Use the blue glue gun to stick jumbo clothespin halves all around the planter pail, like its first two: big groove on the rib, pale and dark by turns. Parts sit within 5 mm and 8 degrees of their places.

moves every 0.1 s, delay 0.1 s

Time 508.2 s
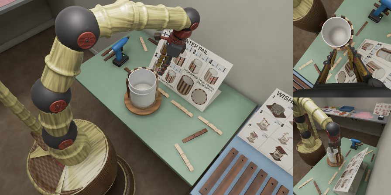C556 R520687419474597503514501599040e455588361

R523516503493538485500
R517531502494527489500
R508550501496515494500
R501561500498505497500
R497567499
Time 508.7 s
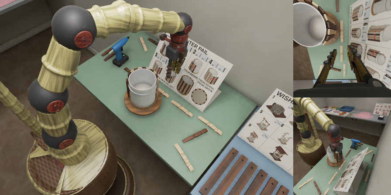C556 R532699420499600501569500573040e455589363

R496566499
R496561499
R496553499
R496536499
R496520499
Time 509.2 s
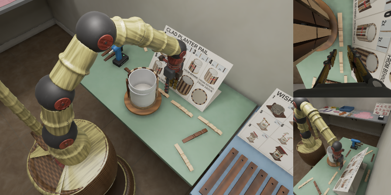C556 R532731420499600500569501572040e465598371

R497508499
hold
hold
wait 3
R499499500
hold
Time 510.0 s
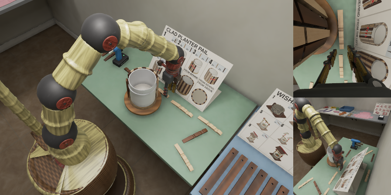C556 R532737420500600500569500573040e467600372

hold
R499498500
hold
R499499499500500500490
R499504498
R499509498
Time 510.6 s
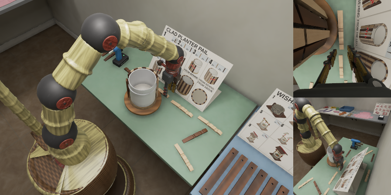C556 R531737421500600500569500573040e467600373

R499514498
R499516499
R498514499
R499508499
R499502499
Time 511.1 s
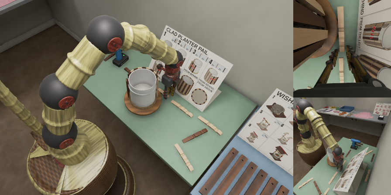C556 R531745420499600500569501573030e470604375

hold
hold
R500499499500500499488
hold
hold
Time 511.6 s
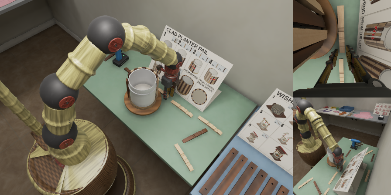C556 R531746420500600500569500573030e470604375

hold
hold
hold
hold
hold
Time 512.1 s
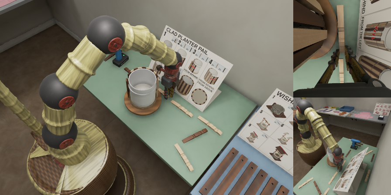C556 R531746420500600500569500573019e470604375

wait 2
R499492499
R500483500
R502467502
R503454503
R506442506
R508437509
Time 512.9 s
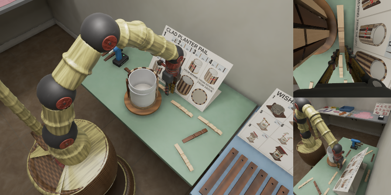C556 R532734421501600500569500573019e465599372

R511433511
R511433511
R511432511
R510432511
R510432511
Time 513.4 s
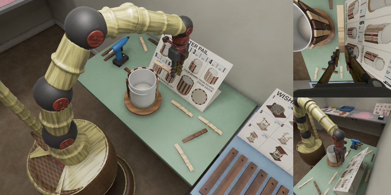C556 R536704426501600500568499573019e459592367

R510434511
R505439513499496500500
R495447516498491498500
R477464522496480495500
R460480527495468492500
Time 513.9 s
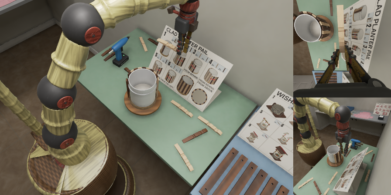C556 R540669433502600499564500577019e457589368

R448491532495460489500
R443495534496457487500
R442498534498456487500
R443499533501456487500
R444499533504456487500
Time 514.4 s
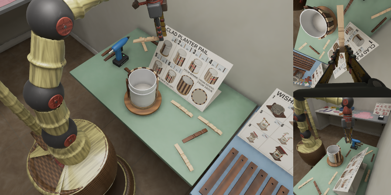C556 R514664450524597500500500600019e437583365

R443498534506456488500
R442498534507456489500
R441498535509456491500
R441498535511455493500
R442498534512456494500
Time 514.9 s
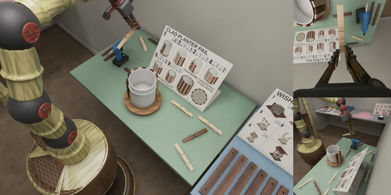C556 R484664469534588533429501570019e422579351

R449498530512461496500
R455498526511466499500
R459497524510469500500
R461498522510470501500
R461498522510470502500
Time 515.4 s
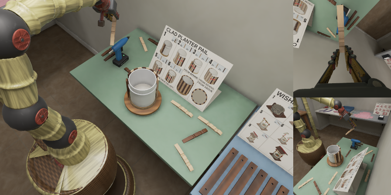C556 R457664485507577563400501510019e420579346

R461499521510470503500
R460508517510472504500
R461521510509476504500
R468538497506485503500
R476550486503493502500
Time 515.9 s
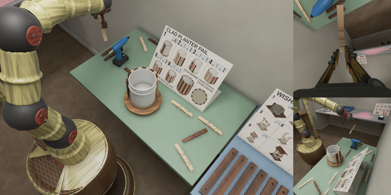C556 R436668494471567569408501461019e423584354

R480557479
R482557479503499502500
R485554482508500506500
R490547485515500509500
R496537489524500513500
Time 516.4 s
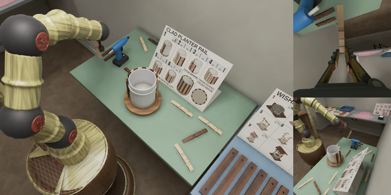C556 R425694487465562570411501455019e424593357

R500528493530500516500
R505520496529501514500
R505513497522502511500
R504505498513501506500
R502500498506501503500
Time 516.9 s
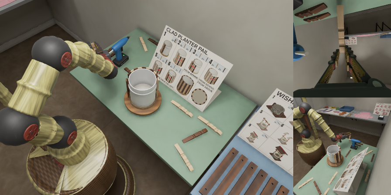C556 R424712483455516588411500455019e430616366

hold
hold
hold
hold
hold
R501497498
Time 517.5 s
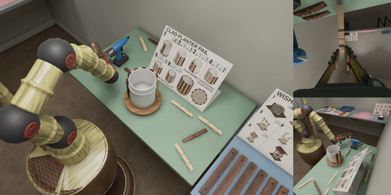C556 R424713483456510589411500455019e431619368

Re498507495
hold
hold
Re500505499
R500499499
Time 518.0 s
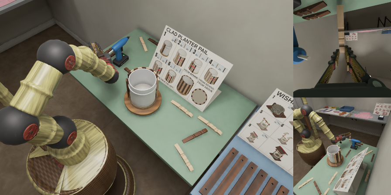C556 R425712483456510589411500455019e431619367

hold
R500499498
R501503497
R502507495
R504509491499500499500
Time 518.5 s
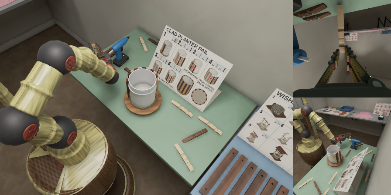C556 R425713483456510589411500455019e431620367

R506508487498500499500
R509505481496500498500
R511507476493500496500
R513509472490500494500
R513512471487500493500
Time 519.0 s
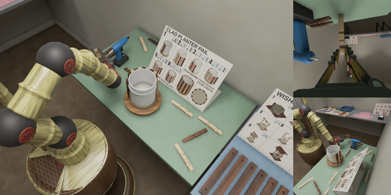C556 R429718474456519588411500455019e432619364

R513515472484500493500
R512517476483500492500
R509519480483499492500
R507518484483499491500
R505517488482500491500
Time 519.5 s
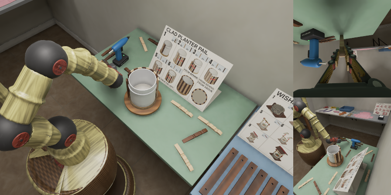C556 R435727462460547579411500455019e430610356

R504515489483500491500
R504515491483500491500
R504514492483500492500
R503513495483500492500
R501512496483500491500
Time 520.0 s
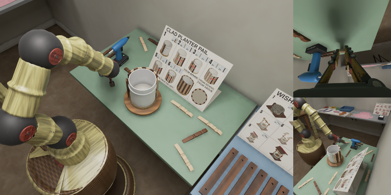C556 R437736457469574560411500455019e429603358

R500511497483500491500
R500510498484500492500
R500508499484500492500
R500507500484500492500
R499506501483500492500
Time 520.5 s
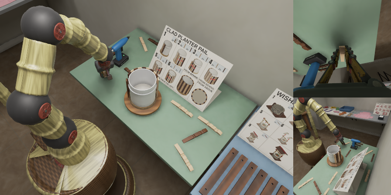C556 R438741457482592536411500455019e430594372

R499506500484500492500
R499505500487500492500
R500503499490500494513
R500501499494500497500
hold
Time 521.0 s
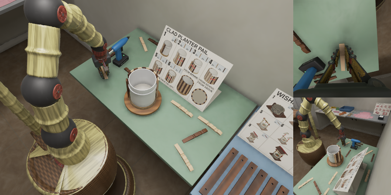C556 R437744458494599513411500455019e428592386

hold
hold
hold
hold
hold
R501491498
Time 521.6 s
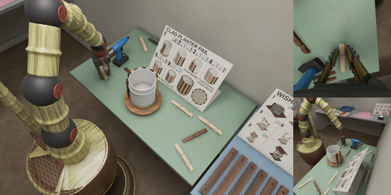C556 R437745458494599512411500455032e428593387

R499483496499499499540
R492473495494497497540
R483469495486494493540
R479470506475490485540
R480474519468486479540
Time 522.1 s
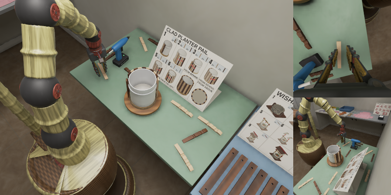C556 R433734456500600499414500450033e424590383

R490479533468486476540
R500482539472488477538
R507483541475489479500
R513484544478490480500
R519486547481490480500
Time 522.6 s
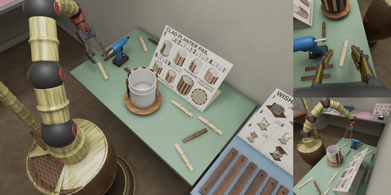C556 R431724475541579456427499431073e411609414

R524488550484491482500
R526489550487492484500
R523492539490494487500
R516495524494495491500
R508496510497497494500
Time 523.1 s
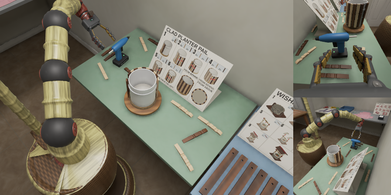C556 R442719499565553446436499423080e407641437

R503496502
R501499499500499499500
hold
hold
R503501496
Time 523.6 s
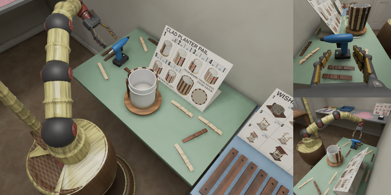C556 R444718501568550446438500422080e406646440

R507504492500499500500
R513508487500498500500
R519512483500498500500
R523515481
R524516481500499500500
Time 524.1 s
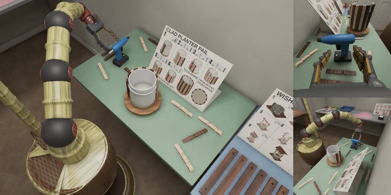C556 R450723496569550448440500420080e408642438

R521514483
R518511485
R512507489
R507503493
R503500496
